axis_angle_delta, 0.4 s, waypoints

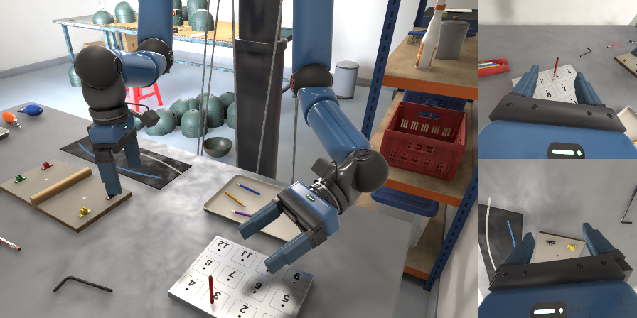R 528 -6 98, 3 6 -100, 93 37 5, 94. L 578 330 98, 79 -52 -34, -55 -84 0, 70. Camera 925 478 480, -76 -41 -51, -47 88 0

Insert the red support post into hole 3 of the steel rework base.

right position: 0.0 0.0 0.0
left position: -0.3 0.1 0.3; rotation: -0.68 -0.37 -0.63 0.1
